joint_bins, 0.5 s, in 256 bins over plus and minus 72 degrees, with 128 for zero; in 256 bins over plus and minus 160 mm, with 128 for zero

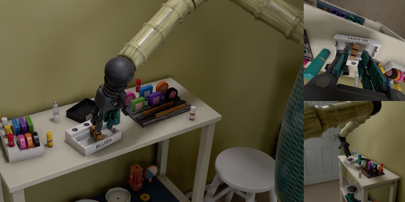R joints 110 10 62 100 86 68 -67, 735 129 96, 32 -9 -94, 38 92 5, 31. Torso joints 607. Base. Camera -4 1143 953, 41 -75 -52, -85 -52 6

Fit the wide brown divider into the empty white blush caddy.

126 127 126 127 125 126 129 70 128 128 128 128
